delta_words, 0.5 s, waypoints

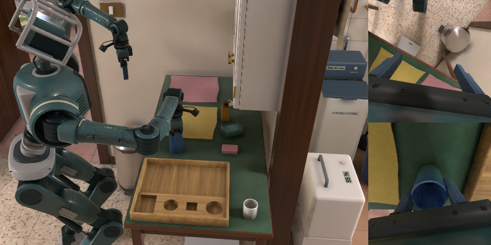R -53 1050 1336, 0 100 -1, 17 -1 -99, 59. L -291 887 1635, 0 100 0, -25 0 97, 110. Base. Camera 1116, -1 59 81, 100 2 0

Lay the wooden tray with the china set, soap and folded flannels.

R right 5 up 30 near 15 ccw 1 close 10 B499500500
